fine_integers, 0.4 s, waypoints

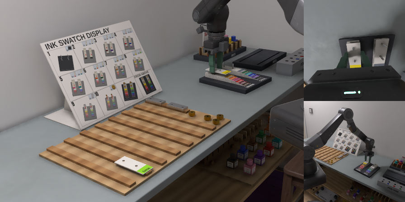R 663 -55 57, 0 0 -100, 30 -96 0, 39. Base. Camera -626 911 566, 82 -43 -37, -48 -88 -4
66278,-5533,5740,31031,4687,19,3874,0,0,0

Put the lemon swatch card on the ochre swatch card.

66429,-5237,5465,31032,4685,16,15,4,-5,1
